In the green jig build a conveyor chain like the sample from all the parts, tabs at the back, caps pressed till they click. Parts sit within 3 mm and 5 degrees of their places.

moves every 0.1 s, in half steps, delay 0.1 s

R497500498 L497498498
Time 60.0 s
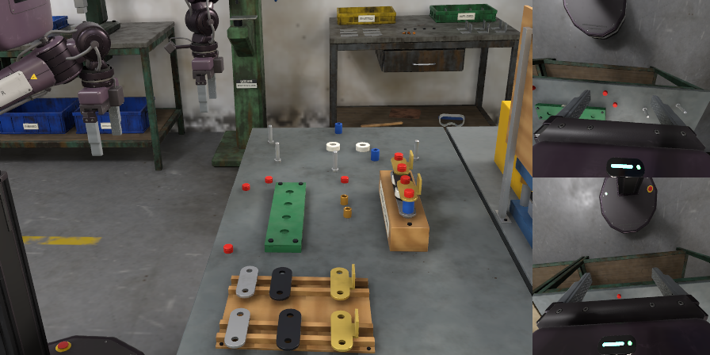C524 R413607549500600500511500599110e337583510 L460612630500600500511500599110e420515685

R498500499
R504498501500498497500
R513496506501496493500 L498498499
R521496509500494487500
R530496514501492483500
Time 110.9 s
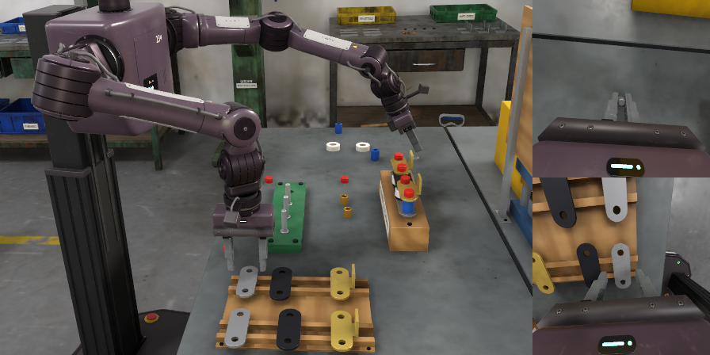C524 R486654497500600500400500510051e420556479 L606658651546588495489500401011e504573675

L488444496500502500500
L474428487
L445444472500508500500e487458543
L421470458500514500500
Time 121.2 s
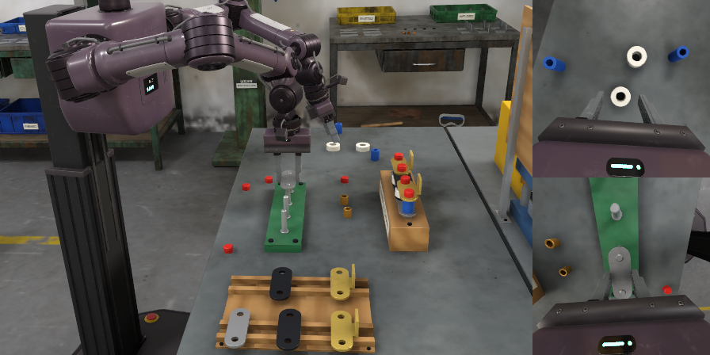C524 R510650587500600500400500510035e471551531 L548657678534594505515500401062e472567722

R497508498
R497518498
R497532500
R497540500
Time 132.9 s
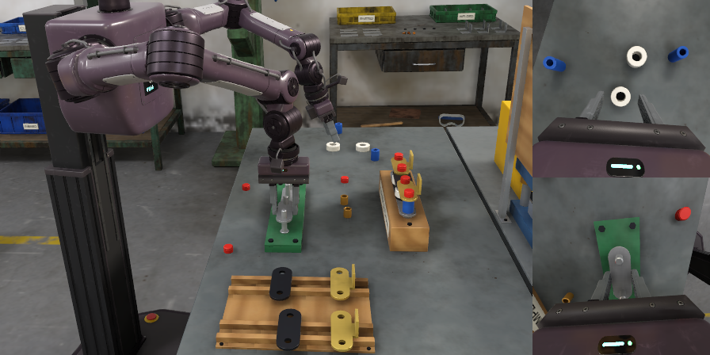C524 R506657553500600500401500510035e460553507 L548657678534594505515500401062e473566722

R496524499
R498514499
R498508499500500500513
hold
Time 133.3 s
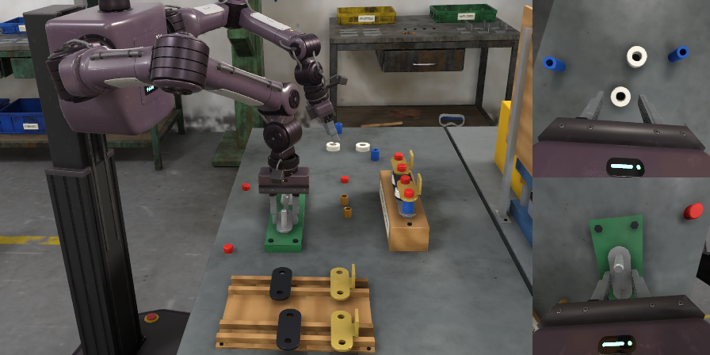C524 R506661553500600500401500510035e461555507 L548657678534594505515500401062e473566722

hold
hold
hold
R496500499
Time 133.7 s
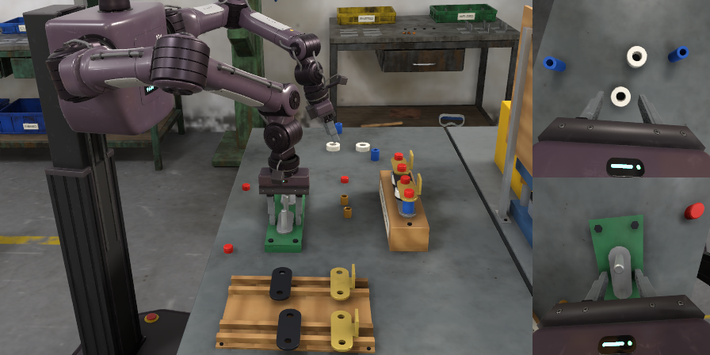C524 R506661553500600500401500510048e461555507 L548657678534594505515500401062e473566722

R496498499
R498486499
R498466499
R498438499
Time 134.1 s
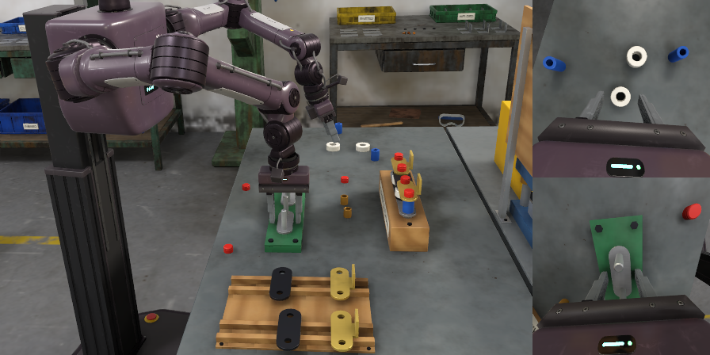C524 R506658553500600500401500510048e460554507 L548657678534594505515500401062e473566722

R497414495500500500507
R496408479e473454486
R496418456e465456480
R496452425e459474468
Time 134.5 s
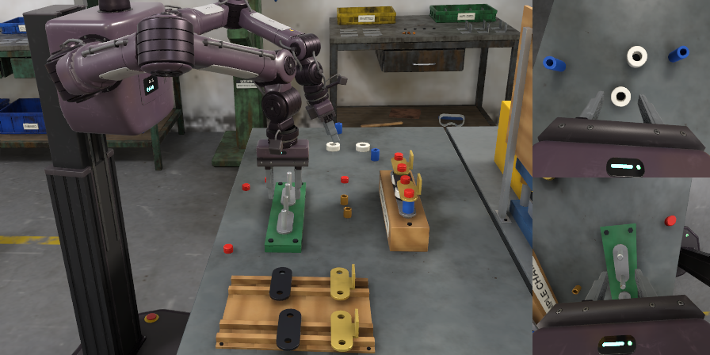C524 R506640549500600500401500510054e453544503 L548657678534594505515500401062e473566722

R495486399e457494461
R497504388e458508459
R498506386e462508465
R496506389e464504471
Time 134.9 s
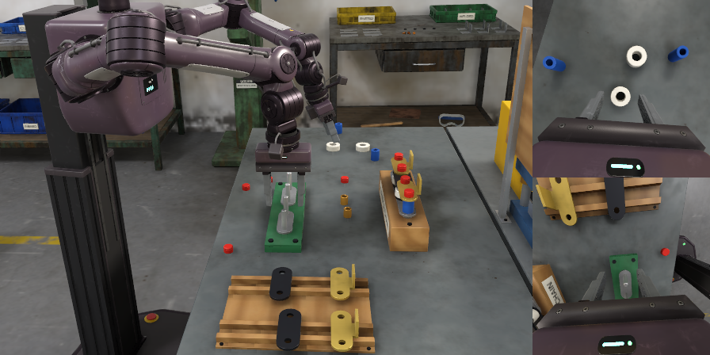C524 R506639526500600500401500510055e443544494 L548657677534594505515500401062e473566722

R494504391
R494504391
R496506389
R497506388
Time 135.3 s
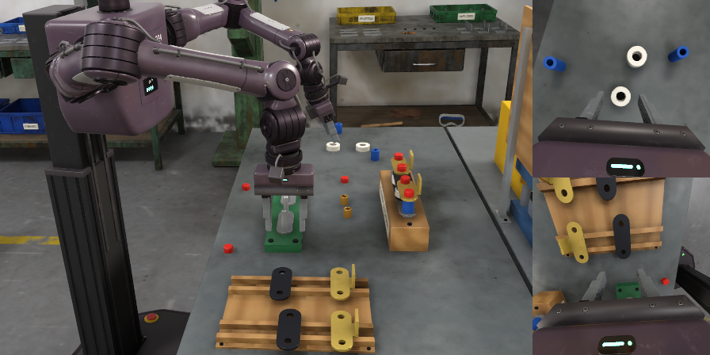C524 R505640501500600500401500510055e436546488 L548657678534594505515500401062e473566722

R496504389498500499500
R496504389
R496506392
R496508392
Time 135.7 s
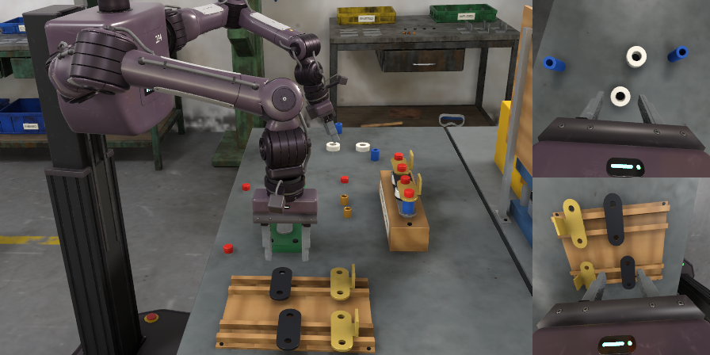C524 R505641477500600500401500510055e434549486 L548657677534594505515500401062e473566722

R497514398e522528505
R497538426e526546503
R498562458e528554504
R496558482e520546503
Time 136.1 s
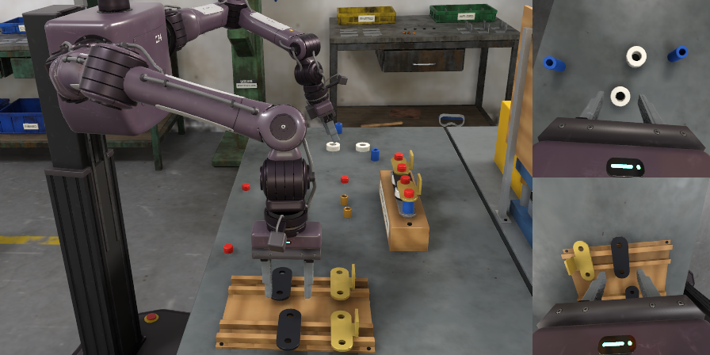C524 R505650460500600500401500510055e438557487 L548657677534594505515500401062e473566722

R498538496
R498516503
hold
hold
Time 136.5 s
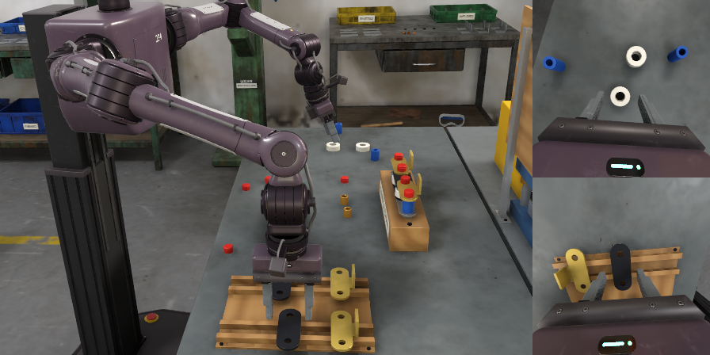C524 R504655460500600500401500510055e439560486 L548657677534594505515500401062e473566722

hold
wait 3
R498498503
hold
hold
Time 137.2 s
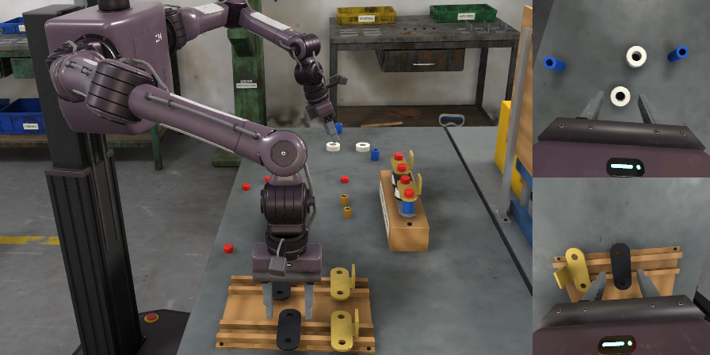C524 R505655460500600500401500510055e439560486 L548657677534594505515500401062e473566722

hold
R497506500
R497516500
R496528502
R499534502
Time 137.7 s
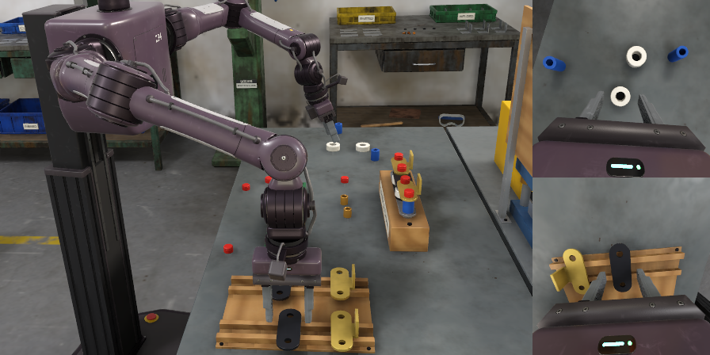C524 R504658460500600500401500510055e439562486 L548657677534594505515500401062e473566722

R497530500
R497520500e509522502
hold
hold
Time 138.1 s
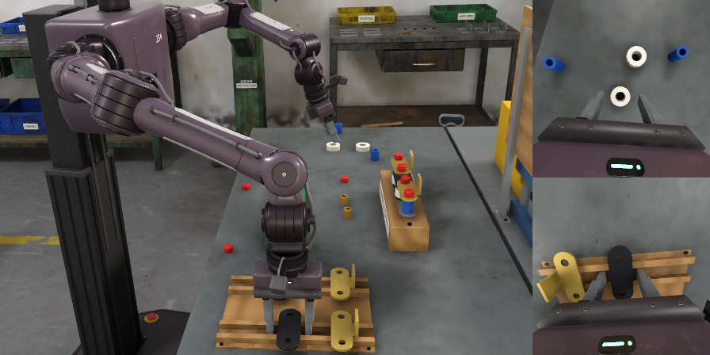C524 R504664460500600500401500510055e440566487 L548657677534594505515500401062e473566722

R499498502
R499498502500500500460
R499498502500500500460
R499498502500500500460
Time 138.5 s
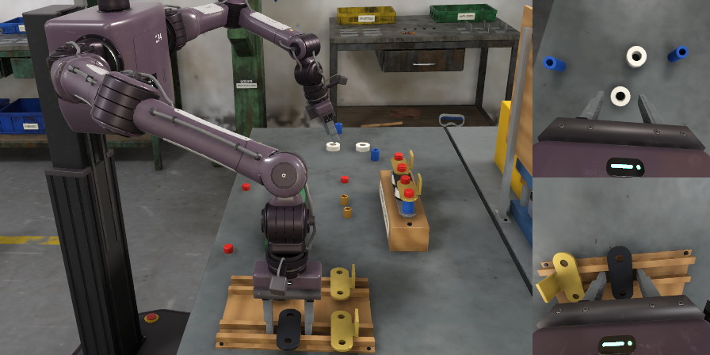C524 R504663460500600500401500510055e440566487 L548657677534594505515500401062e473566722

hold
hold
R494498501500500500460
R497500500500500500490
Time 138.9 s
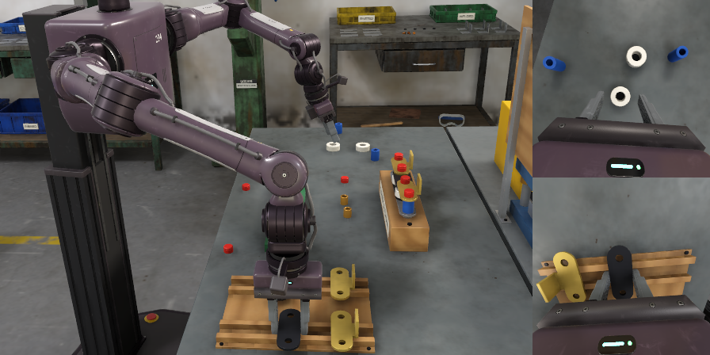C524 R504663460500600500401500510039e440566487 L548657677534594505515500401062e473566722

R497500500500500500490
R497496500500500500490
R496486502
R498470503
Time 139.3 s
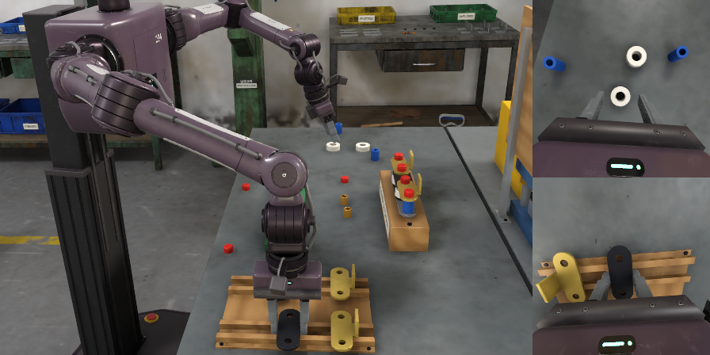C524 R504663460500600500401500510039e440565487 L548657677534594505515500401062e473566722

R497444513
R499426527
R500438558
R499462588
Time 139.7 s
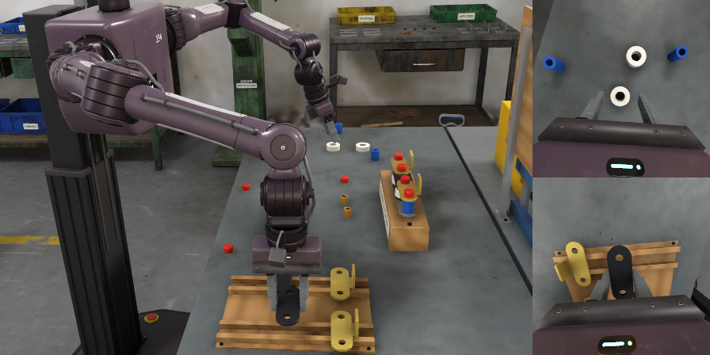C524 R505650466500600500401500510039e435559485 L548657677534594505515500401062e473566722

R501476602
R501482605
R501484605e509486507
R501484605e519474515
